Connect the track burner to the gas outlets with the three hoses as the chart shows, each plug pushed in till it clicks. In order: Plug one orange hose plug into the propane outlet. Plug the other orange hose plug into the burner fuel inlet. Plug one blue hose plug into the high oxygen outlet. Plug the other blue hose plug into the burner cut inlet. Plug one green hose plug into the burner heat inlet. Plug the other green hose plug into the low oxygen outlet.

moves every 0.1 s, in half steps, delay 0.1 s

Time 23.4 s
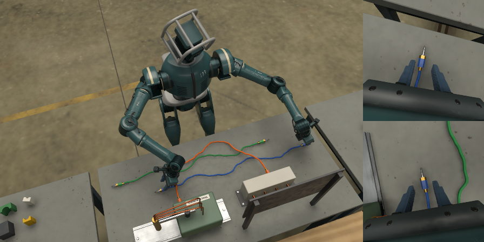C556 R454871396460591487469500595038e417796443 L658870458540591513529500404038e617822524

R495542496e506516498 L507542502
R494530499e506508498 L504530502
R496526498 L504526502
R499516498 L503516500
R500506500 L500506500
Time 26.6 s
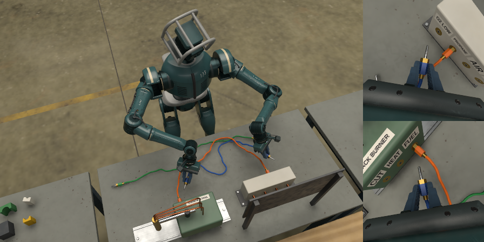C556 R487859397489591459404500527019e424789442 L592857428533591474438500422019e609823510

R549500505500466500500 L400500458500534500500e457510453
R548502504500464500500 L400502458498534501500
R544508502500464500500 L406506459498536501500
R540516500500466500500 L417512463500536500500
R534528495500466500500 L441528465500536500500
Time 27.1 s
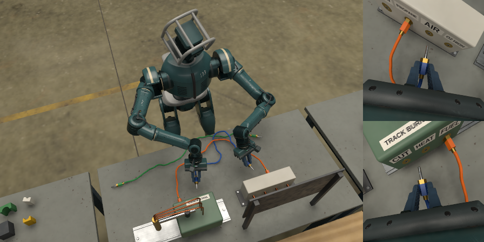C556 R500860398502591458400500495019e428790441 L566858417523590464416500446019e598825497

R526538491500466500500 L463542471498536501500
R516538491500472500500 L481542479500530503500
R510530493500480500500 L490532487500520500500
R504516495499490498500 L495516494500510500500
R502506499
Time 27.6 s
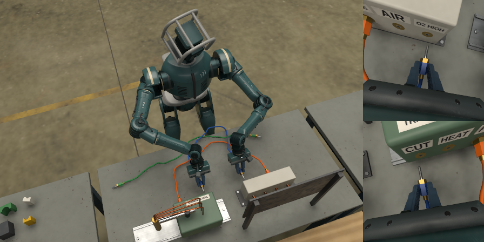C556 R505868396513591460405500470019e430796440 L558867411513591460405500470019e594827495

R500500500500500500500
hold
hold
R495498486498500501500 L513500490500500500500
R491496474 L523500480500502500500
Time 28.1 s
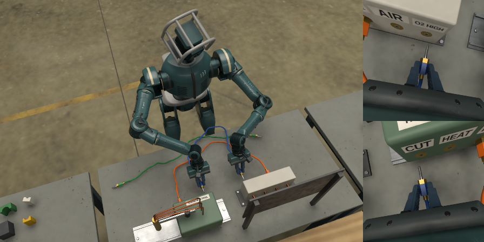C556 R505869395513591460405500470019e430796440 L558867411512591460405500470019e594827495

R492498473 L519500478
R500500480 L508500484
R505500486 L505498486
R505500486 L505498486
R505500484 L504500482
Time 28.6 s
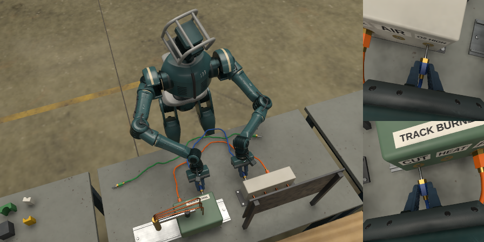C556 R504869390513590459405500470019e431797440 L562867406512591460404500471019e593826494

R505500481 L506500478
R507500477 L508500474
R509500473 L508500471
R510500467 L510500467
R509500466 L511500464
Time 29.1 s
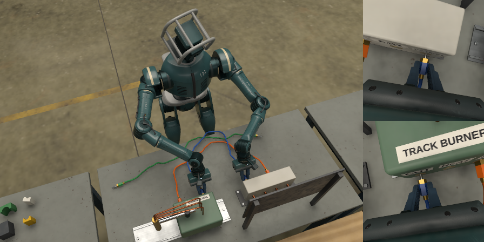C556 R506869385512591460405500470019e435799440 L563867401512591461404500471019e589825491

R511500464 L509500466
R508500474 L508500474
R503500488 L504500485
R502500496 L502500493e506512508
R500500503e490488500 L500500500e509512508
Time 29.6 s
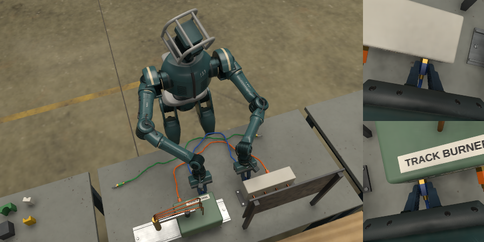C556 R507869382512591460405500470019e437800440 L564867399512591461404500471019e587824489

R498500507 L498500504
hold
hold
R498500507500500500523 L498500504499500498523
hold
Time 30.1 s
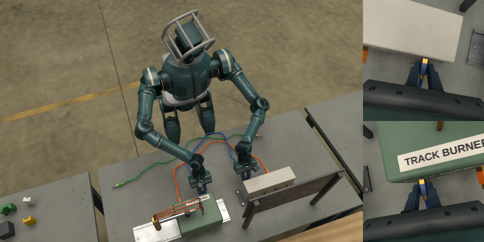C556 R507869382513590459405500470019e436798440 L564867399512591460404500471019e588825490

L500498503500500500500
R500498500
hold
hold
R500496503 L498498501
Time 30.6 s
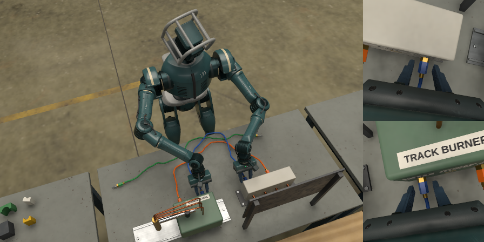C556 R506869383513590459405500470042e435798440 L564867399512591459404500471042e588825490

R496476508501504502500 L498482507500498500500
R489452516501510502500 L498464514500494500500
R470442523500520500500 L499446526500490500500
R447448525500528500500 L502444539500484500500
R425470520500534500500 L509462551500478500500
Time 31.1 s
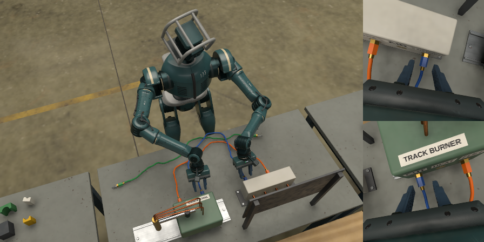C556 R502859387508590458402500480042e432793441 L563859404515590460406500466042e590823491

R412490514502536499500 L516484558502474499500
R407502510502538499500 L520498560502472499500
R406504511500538500500 L520502560500472500500
R407504513500536500500 L522504561501472502500
R407502513500536500500e447492520 L522504561503472500500e522516529
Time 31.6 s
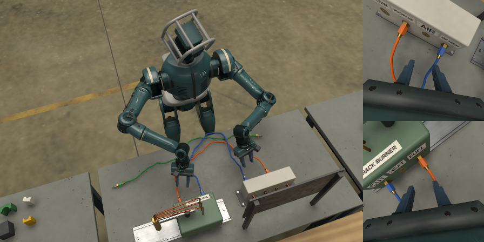C556 R478857390494590458401500513042e416789444 L568855419524590464417500444042e598823497

R407502513501536502500 L520504563502472499500
R407502513501536502500 L520504563500474500500e523502527
R407504513500538500500 L520502560500474500500e532480529
R408504515500538500500 L520502560502472499500e532466526
R408502515500536500500 L519502561502472499500e529466525
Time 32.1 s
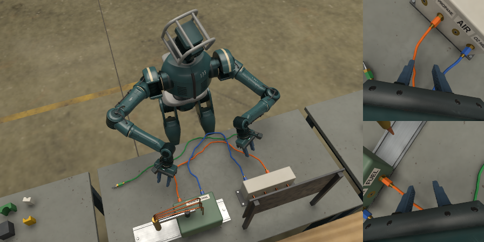C556 R453857394481590462411500546042e402788450 L573856436532590471434500425042e605823505

R408502515500536500500 L520504563501472502500e529462528
R407502513500536500500 L520504563501472502500e527464529
R408502515501536502500 L520504563500472500500e525462529
R406506516501538502500 L518506564502474499500e522466529
R406508516500538500500 L518508564503474500500e523474533
